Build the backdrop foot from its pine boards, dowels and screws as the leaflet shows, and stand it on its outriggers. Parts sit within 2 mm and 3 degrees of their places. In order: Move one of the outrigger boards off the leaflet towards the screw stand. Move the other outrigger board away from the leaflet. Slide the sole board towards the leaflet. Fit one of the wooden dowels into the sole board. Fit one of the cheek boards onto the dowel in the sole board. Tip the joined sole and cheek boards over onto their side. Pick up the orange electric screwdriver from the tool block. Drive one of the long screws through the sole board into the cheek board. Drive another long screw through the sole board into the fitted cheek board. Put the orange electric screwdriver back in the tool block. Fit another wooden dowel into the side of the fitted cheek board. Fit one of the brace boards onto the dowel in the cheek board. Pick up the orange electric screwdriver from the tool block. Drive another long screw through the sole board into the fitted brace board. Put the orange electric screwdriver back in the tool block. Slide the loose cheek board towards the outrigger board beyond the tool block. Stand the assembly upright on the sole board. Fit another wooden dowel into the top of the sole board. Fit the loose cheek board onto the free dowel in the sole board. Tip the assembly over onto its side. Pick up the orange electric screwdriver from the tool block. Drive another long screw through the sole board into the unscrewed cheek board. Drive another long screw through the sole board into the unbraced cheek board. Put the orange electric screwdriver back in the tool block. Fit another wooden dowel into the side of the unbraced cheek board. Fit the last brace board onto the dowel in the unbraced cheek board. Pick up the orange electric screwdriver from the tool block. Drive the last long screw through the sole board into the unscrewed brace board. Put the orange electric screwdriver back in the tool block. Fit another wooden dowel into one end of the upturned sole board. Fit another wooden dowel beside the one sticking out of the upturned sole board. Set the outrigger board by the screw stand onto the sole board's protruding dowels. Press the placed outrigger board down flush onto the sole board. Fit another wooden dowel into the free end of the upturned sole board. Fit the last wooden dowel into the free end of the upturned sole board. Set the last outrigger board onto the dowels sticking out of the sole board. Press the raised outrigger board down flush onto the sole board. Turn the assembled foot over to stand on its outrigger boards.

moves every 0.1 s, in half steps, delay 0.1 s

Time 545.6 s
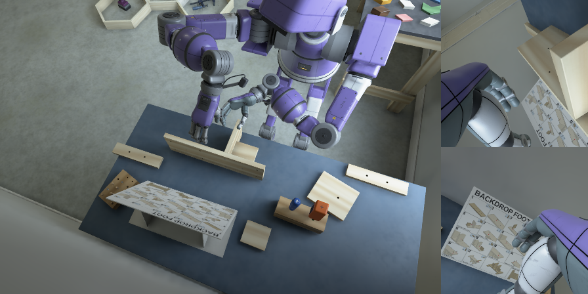C565 R478704359499600497451496413070t515504624i521589625m504589625r488590622e448677441 L495751390467508406594492467044t515482624i521424625m504423625r487423622e582749373

L530578557493504499500e535556551
L531582559494504498500e534552553
L530578557496504499500e525540548
L528572553496504499500e534542553
L521554540496502499500e539538552
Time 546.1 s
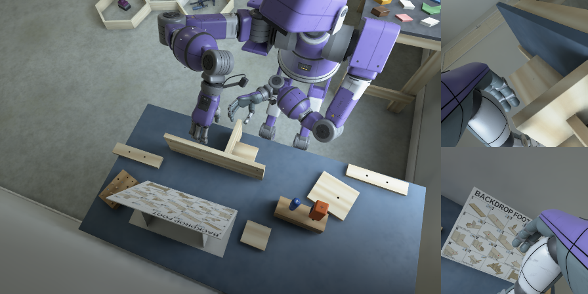C565 R478704359499600497451496413070t515504624i521589625m504589625r488590622e448677441 L503772406463502407592489464044t515482624i521424625m504423625r487423622e591762387

L515536526e533528542
L505518512498502499500e519514521
L502506504
R500500500
hold
